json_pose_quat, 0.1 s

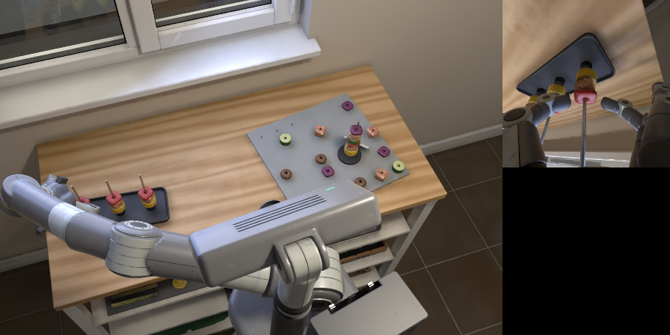R 658 404 942, 27 -39 -88, 82 57 0, 48, tips 0 -37 158, 30 115 165, 0 34 160, -30 118 163. Base. Camera -228 314 2266, 48 -26 -84, -48 -88 0
{"arm": {"position": [0.658, 0.404, 0.942], "rotation": [0.214, 0.451, 0.859, -0.112], "gripper": 0.048, "thumb": [0.000, -0.037, 0.158], "index": [0.030, 0.115, 0.165], "middle": [0.000, 0.034, 0.160], "ring": [-0.030, 0.118, 0.163]}, "base": [0.000, 0.000, 0.000]}

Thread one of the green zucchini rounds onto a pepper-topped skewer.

{"arm": {"position": [0.658, 0.403, 0.974], "rotation": [0.198, 0.457, 0.861, -0.104], "gripper": 0.049, "index": [0.030, 0.124, 0.158], "ring": [-0.030, 0.124, 0.158]}}
